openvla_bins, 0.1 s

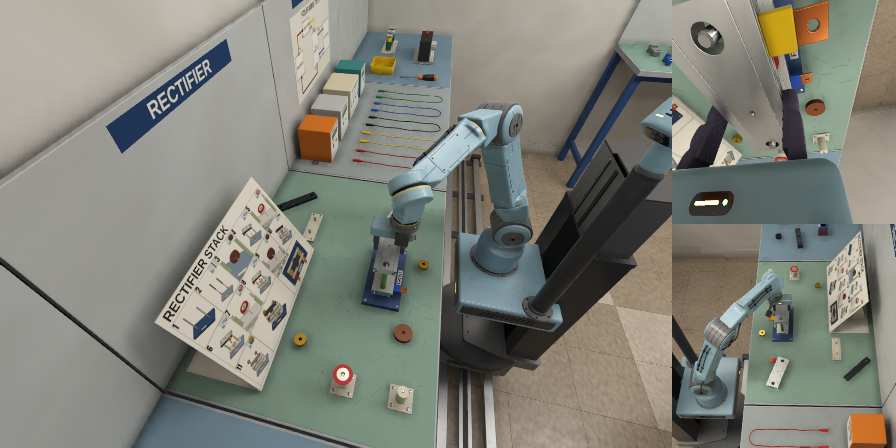R 164 63 848, 3 69 73, 97 16 -19, 55. Base. Camera 1684, -3 -69 -73

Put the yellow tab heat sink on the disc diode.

128 130 131 128 128 128 162 128 128 128
